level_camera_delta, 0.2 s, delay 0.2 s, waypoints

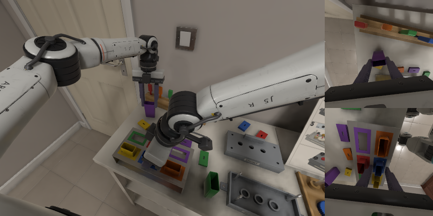R -41 413 204, -32 94 13, -40 0 -92, 46. L -61 418 471, -3 98 -18, 99 0 -17, 50. Base. Camera 502, 0 69 73, 100 0 0

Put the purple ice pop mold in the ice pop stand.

R542463520502487493500 L500499500501500500496 B500500500
